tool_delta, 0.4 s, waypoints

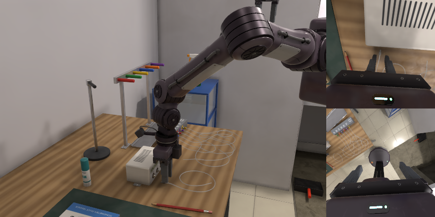R 424 56 1203, 0 100 0, 74 0 67, 110. L 3 512 763, 0 100 0, 36 0 93, 24. Base. Camera 1402, -1 34 94, 100 2 0

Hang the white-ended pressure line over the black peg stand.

R500501500500500500500 L457538483500500523500
